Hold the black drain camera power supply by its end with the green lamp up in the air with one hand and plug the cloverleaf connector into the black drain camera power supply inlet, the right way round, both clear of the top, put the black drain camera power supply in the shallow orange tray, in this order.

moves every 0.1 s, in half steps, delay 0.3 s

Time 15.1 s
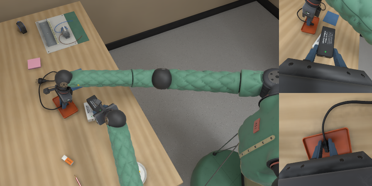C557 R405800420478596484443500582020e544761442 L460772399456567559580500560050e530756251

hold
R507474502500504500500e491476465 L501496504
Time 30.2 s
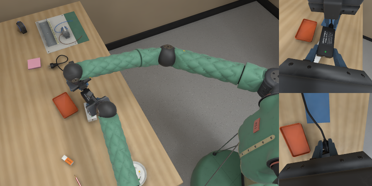C557 R435779437503596528580481557020e550746469 L450776413457567560581499559050e526758266

R512496486e489494480
R515496480e493488485
R515494480e493486485 L501494502
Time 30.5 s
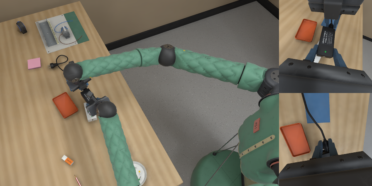C557 R435779437503596528580481557020e550746469 L450776413457567560581499559050e526758266

R516496478e492490484
R516494478e492496482
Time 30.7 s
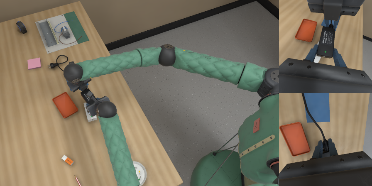C557 R436779436503596528580481557020e550746470 L450777413457568560581499559050e526758265

R516496478e492494482
Re491494480
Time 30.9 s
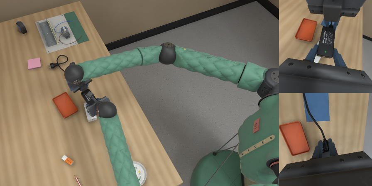C557 R437779435503596528580481557020e551744471 L451776412458568560581499558050e526758265

R505494490
R499496498
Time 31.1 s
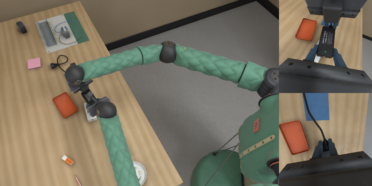C557 R438779434503596529580481557020e551742472 L451776412458568560582499558050e526757265

R496494506
R494496508
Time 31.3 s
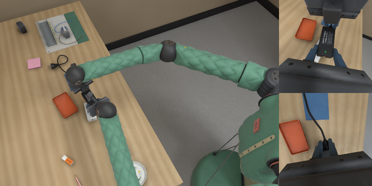C557 R438779434502596529580481557020e551741472 L451776412458568560582499558050e526757265

R498496507
hold
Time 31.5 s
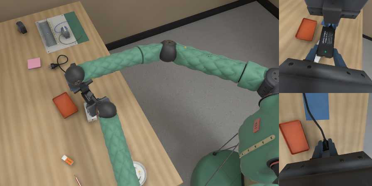C557 R438779434503596528580481557020e551740472 L451776412458568560581499558050e526757265

hold
hold
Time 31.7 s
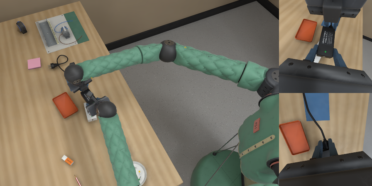C557 R437779435504596527580481557020e551740471 L450776413457567560581499559050e525758266

R500496500500500500524
hold
